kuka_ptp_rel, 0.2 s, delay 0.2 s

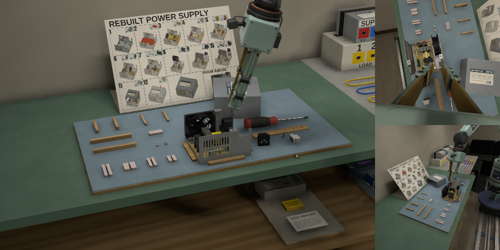R joints 3 43 85 8 36 -18, 998 -20 137, 28 7 -96, 17 -99 -2, 32. Torso joints 67. Base. Camera 803 1435 816, 20 -86 -46, -98 -21 -3

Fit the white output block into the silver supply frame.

PTP_REL {A1 -0.94, A2 -0.75, A3 2.71, A4 -4.37, A5 1.07, A6 16.49}
